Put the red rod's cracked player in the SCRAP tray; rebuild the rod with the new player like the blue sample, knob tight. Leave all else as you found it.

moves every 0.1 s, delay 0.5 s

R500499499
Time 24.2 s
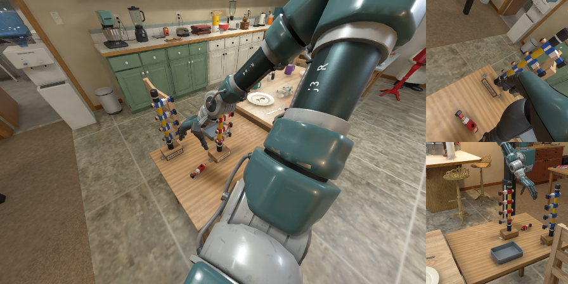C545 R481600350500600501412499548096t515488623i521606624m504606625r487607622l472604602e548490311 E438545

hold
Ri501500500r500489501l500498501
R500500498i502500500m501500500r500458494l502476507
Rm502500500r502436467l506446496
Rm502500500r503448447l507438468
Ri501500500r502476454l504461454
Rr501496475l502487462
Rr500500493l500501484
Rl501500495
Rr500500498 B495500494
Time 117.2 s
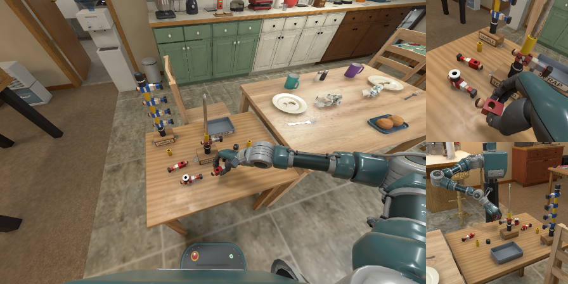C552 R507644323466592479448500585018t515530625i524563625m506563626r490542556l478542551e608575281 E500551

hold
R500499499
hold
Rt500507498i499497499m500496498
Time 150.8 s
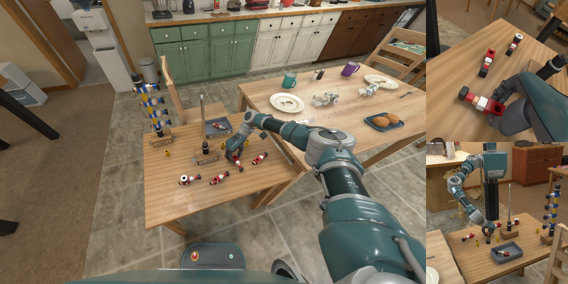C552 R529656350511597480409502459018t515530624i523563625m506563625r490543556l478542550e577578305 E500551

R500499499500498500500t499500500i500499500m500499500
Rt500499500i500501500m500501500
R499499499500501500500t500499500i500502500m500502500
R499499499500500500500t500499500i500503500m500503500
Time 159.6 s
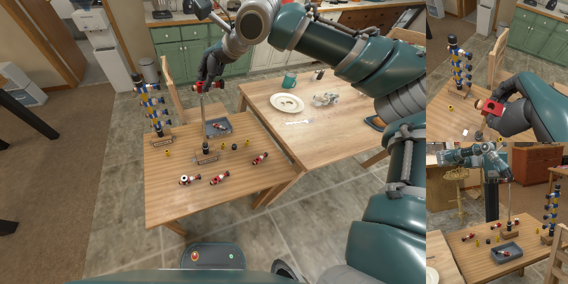C552 R493559357463592488470501596018t515528624i524561626m506561626r489543556l478542551e589534300 E500551

R501505499
R501505499500501500500
R499505499
R498506499
R499506499
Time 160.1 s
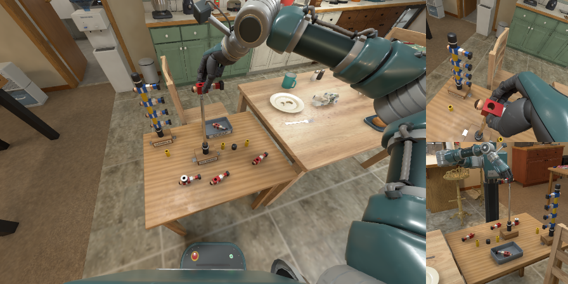C552 R493560357463592488471500596018t515528624i524561626m506561626r489543556l478542551e590534300 E500551

R499505499
R499504499
hold
hold
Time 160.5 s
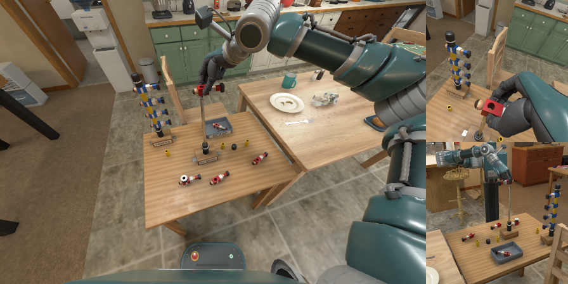C552 R493562357463592489472500596018t515528624i524561626m506561626r489543556l478542551e590536300 E500551

hold
R499507498
R499516498
R499530499
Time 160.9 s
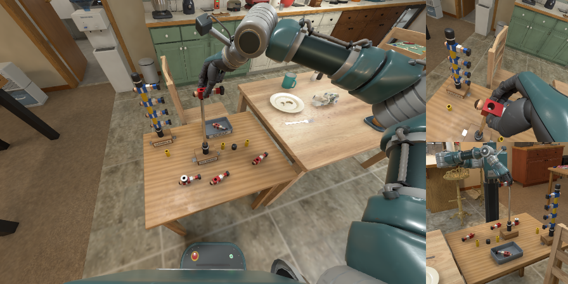C552 R493564357463592489472500596018t515528624i524561626m506561626r489543556l478542551e590536300 E500551

R499541499i498491497e505518500
R500550498e505522500
R499555498e504523500
R499558498
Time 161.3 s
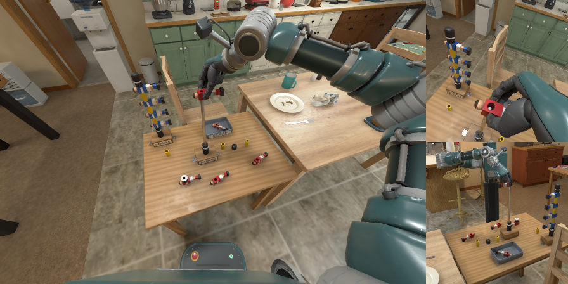C552 R493566357463592489472500596018t516528624i524561626m506561626r489543556l478542551e591537300 E500551

R500558498
R500557498
R499558498
R499555498500501500500e496527501
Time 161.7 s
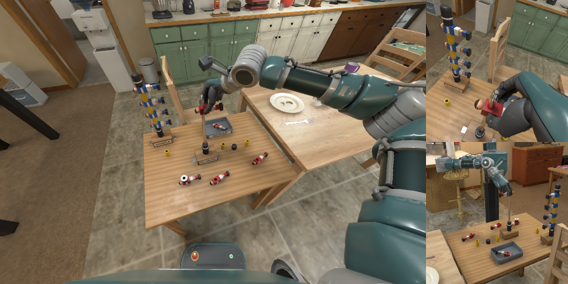C552 R493587357463592489472500596018t516528624i524561626m506561625r489543556l478542551e593546300 E500551

R499550498e496524500
R500538498e496519500
R500527498e498515499
R500514498e498508500
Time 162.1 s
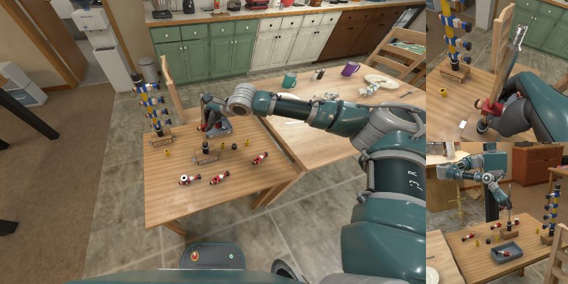C552 R493610357463592489472500596018t516528624i524561626m506561625r489543556l478542551e592558300 E500551

hold
hold
hold
R499499499500500500500
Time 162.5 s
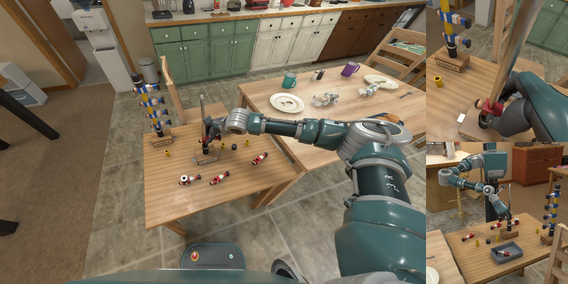C552 R493627357462592489472500596018t516528624i524561626m506561625r489543556l478542551e591567300 E500551

hold
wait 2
Rt500514497
hold
hold
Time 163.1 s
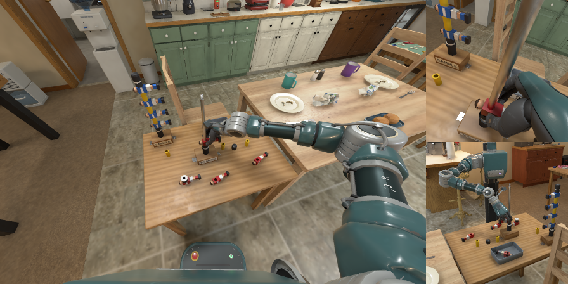C552 R493628357462592490472500596018t516528624i524561626m506561625r489543556l478542551e591567300 E500551

hold
R499500499500499500500t500510497i499494498m500495498
R499500499500498500500t500503499i500498499m500499499
Rt500499500i500501500m500501500
R500498499500501499500t500499500i500501500m500501500
R500498499500500499500t500498500i500502500m500502500
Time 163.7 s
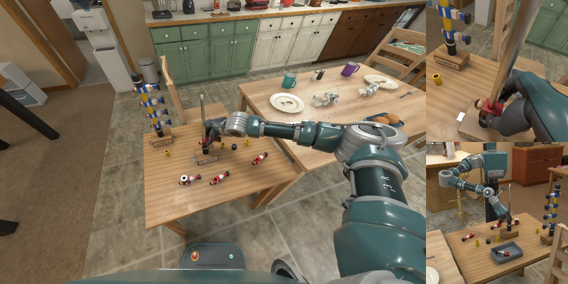C552 R493628357462592490472500596018t516528625i524561626m506561625r489543556l478542551e591567300 E500551

R500496499500499500500t500497500i500502500m500502500
R505488501t500494500i499508500m500507500r500499502l500499501
R512478503500501500500t500490500i499512500m500511500r500498504l500498504
R519471506500500500500t500491500i500513500m500512500r501497505l501497504
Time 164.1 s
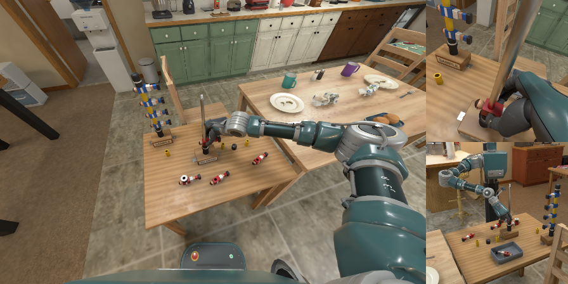C552 R493629357462592489471500596021t516526625i524563626m506563626r489543556l478542551e591567300 E500551

R524471510500498501500t499495500i500508500r500499506l501499505
R531483519499493502500
R536500525499489503500r500500504l501500502
R536521526499490503500l500500502
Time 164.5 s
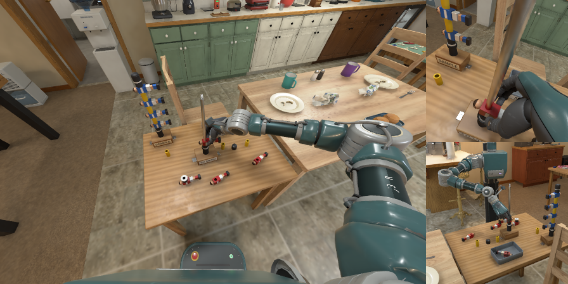C552 R496624358462592489471500596034t516521625i523570626m506569626r490542557l478541552e593564299 E500551

R532535523500492503500r500500502
R526544520499492503500r500500502l500500502
R522545517499491503500
R515540513500491503500e483531505
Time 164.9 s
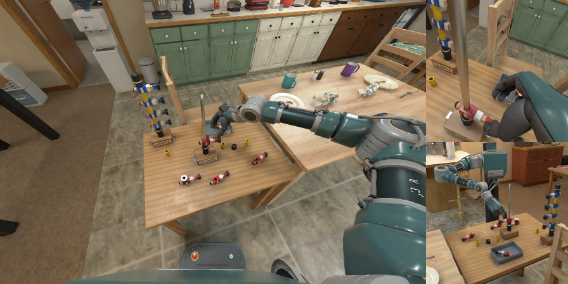C552 R509617365462591485463500593047t515516625i524578626m506577626r490541563l478540557e598560296 E500551

R509531509500493502500
R503516504500496501500
R500505500
hold
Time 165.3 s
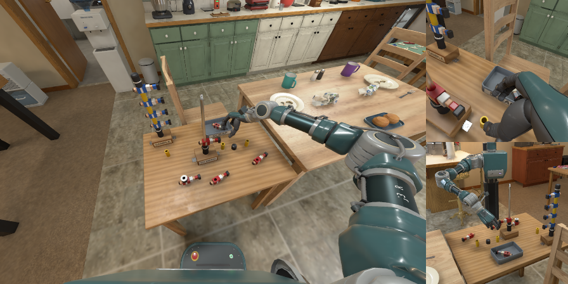C552 R521634374460589478453500588047t515516625i524578626m506577626r490541566l478539559e595574295 E500551

R500499499
R499501499t500504500i500496500m500496500
R495508496t500506500i500493500m500494500
R489516492500500499500i500493499
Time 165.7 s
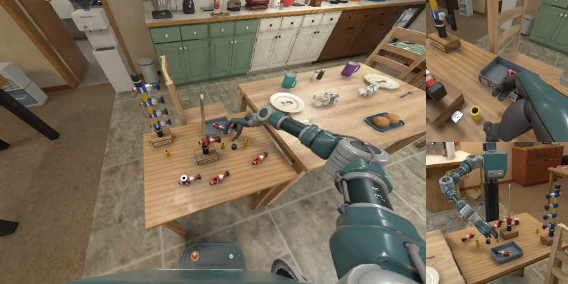C552 R523642376459588475447500585047t515516625i524578626m506577626r490541566l478539559e591579297 E500551

R485522489t500505499i500492499m500494499
R484524488501500499500t500505500i500493500m500494500
R485521489t500505500i500495500m500494500
R489516491i500495500m500495500
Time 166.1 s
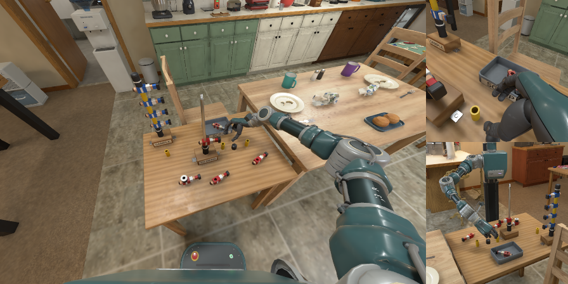C552 R523643376459588475447500585044t515517625i524576626m506576626r490541566l478539559e591580297 E500551

R494509496t500505500i500494500m500494500
Rt500505500m500495500
R499500499t500506500i500494500m500495500
Rt500505500i500494500m500494500
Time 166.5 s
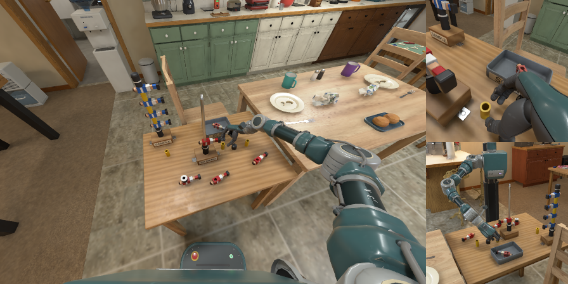C552 R517653372461588475447500585027t515525625i524566626m506567626r490541566l478539559e588585296 E500551

R499499499t500501500i500499500m500494500
Rt500500499i500499499m500494500
Rt500506498i499495498m500499499
Rt501511497i499493498m500499498r500500497l501500498
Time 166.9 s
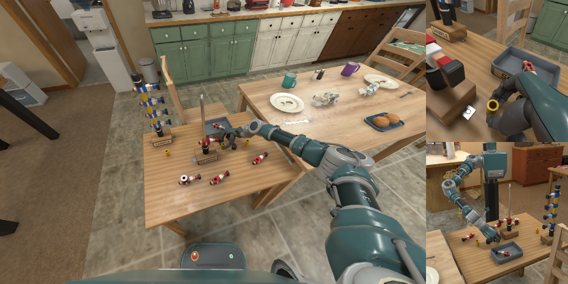C552 R516655371460589475447500585017t515529625i524561626m506561626r490541566l478539559e588586296 E500551

Rt500509498i499495499
Rt501508499r500500497l501500497
R499497499r500500497
R499485499l500501498
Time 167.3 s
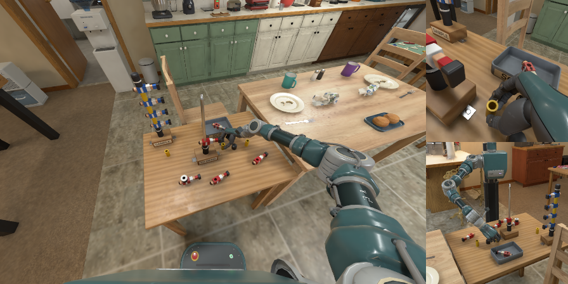C552 R516655371460589475447500585014t515529625i524559626m507556626r490541566l478539559e588586296 E500551

R499471499e508481502
R499459499500501499500
R498452499500503499500
R496447499500505500500r500501499
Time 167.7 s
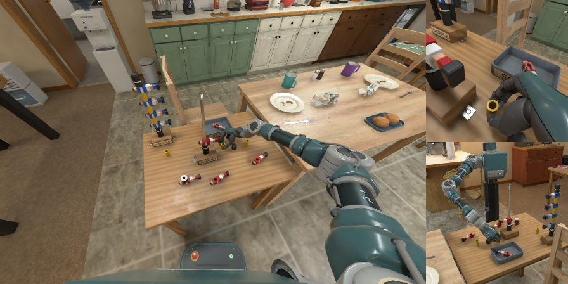C552 R516655371460589475447500585013t514530625i524559626m507558625r490540563l479539557e588586296 E500551

R495443499500506500500t502508498
R495442499499506500500i499494499m499497499l500500499e509466501
R494441498499506500500t502509498r500500499e507465501
R492442497500506500500r500500498e506468499
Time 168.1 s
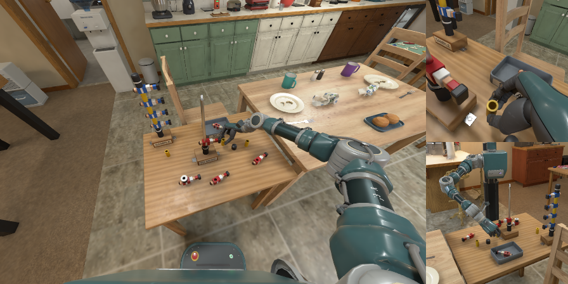C552 R515641371461589476448500586013t514530625i524559626m507558625r490541561l479540555e592577296 E500551

R491443496500505499500i499493498e503470500
R489443494500504499500
R487443493500504500500
R486443492500504500500
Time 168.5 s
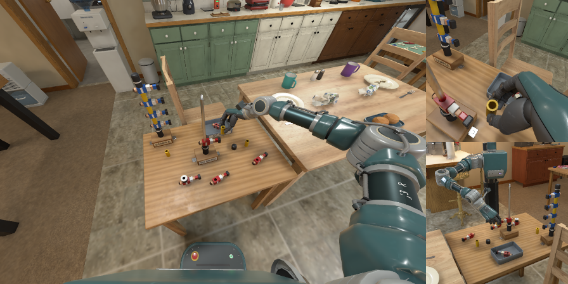C552 R513617371458588480456500590013t515531625i524559627m506557625r490541560l478540554e597562296 E500551

R485445490500503500500e496474501
R483445489500503500500e493471502
R483445489500503500500t501508498m500499500e492473502
R481447487500503500500e490473502
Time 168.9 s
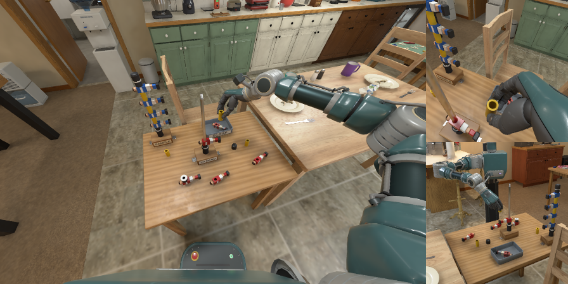C552 R509592369457589483463500593012t515531625i525559627m506556625r490541559l478540554e598550296 E500551

R479450485
R477462481500502499500
R477477480
R482497484
